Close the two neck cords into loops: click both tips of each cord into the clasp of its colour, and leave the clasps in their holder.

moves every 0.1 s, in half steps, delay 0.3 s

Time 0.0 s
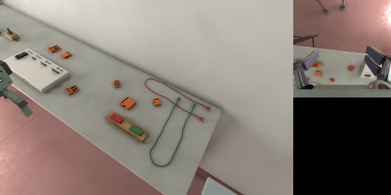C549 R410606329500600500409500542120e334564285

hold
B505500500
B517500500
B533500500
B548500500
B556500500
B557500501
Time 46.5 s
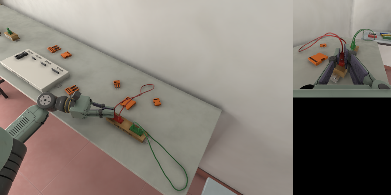C549 R474642355599507493492500400011e364662288

R500518500e489490504
Re489490504
hold
hold
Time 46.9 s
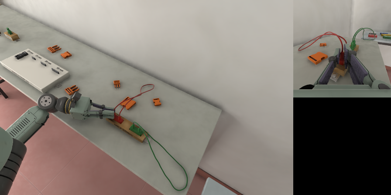C549 R474644355600506493493500400011e364662287

R500508500
R500502500500502506515
R500500500
hold
hold
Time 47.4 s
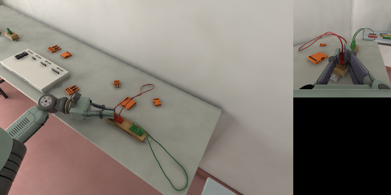C549 R474644355600506493493500400011e363661288

hold
hold
hold
hold
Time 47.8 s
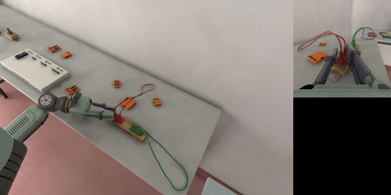C549 R474644355599508492492500400026e362660289

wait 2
R483498501
R468494503e482482487
R465480504e478476491
R475462502500500500540e480478501
R483434501500500500540
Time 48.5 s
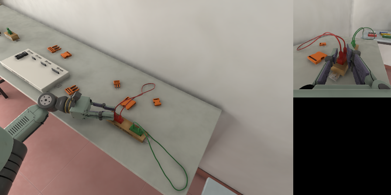C549 R474644355599508492492500400026e362660288

R490410502500500500540
R497398500499500499537
R500402500
R500430500
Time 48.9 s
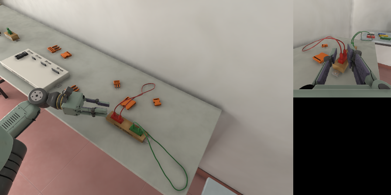C549 R467634356599508492492500400037e356653290

R500460500
R500484500
hold
hold
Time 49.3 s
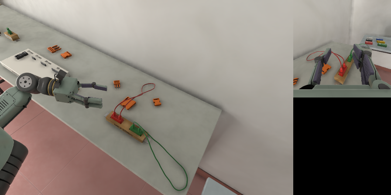C549 R467618356599508492492499400068e353648297

hold
hold
hold
hold
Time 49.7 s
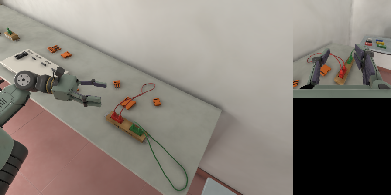C549 R467616356599508492492499400070e353647297

hold
hold
hold
hold
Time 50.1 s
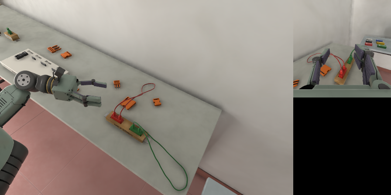C549 R467616356599507492492499400070e353647297

hold
hold
hold
hold
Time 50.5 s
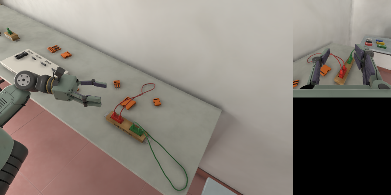C549 R467616356599507492492499400070e353647297

done
